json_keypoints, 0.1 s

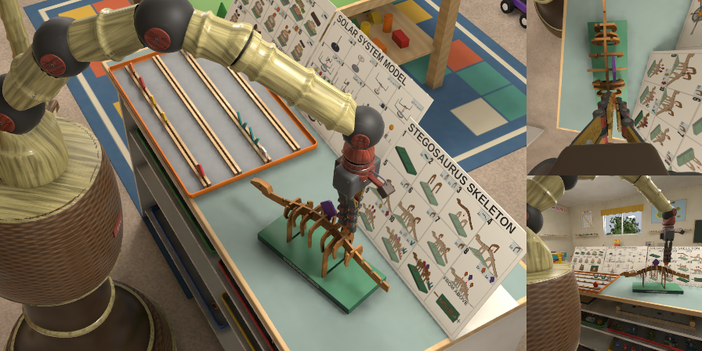R 760 -28 201, -1 0 -100, 61 79 -1, 4. Camera 743 -1068 1466, -11 67 -74, 99 16 -1
{"arm": {"points": [760.5, -28.2, 321.0, 752.4, -37.9, 201.1, 767.1, -19.0, 201.0]}}

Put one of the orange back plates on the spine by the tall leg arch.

{"arm": {"points": [761.5, -26.5, 314.8, 754.7, -35.8, 194.9, 766.8, -19.9, 194.6]}}
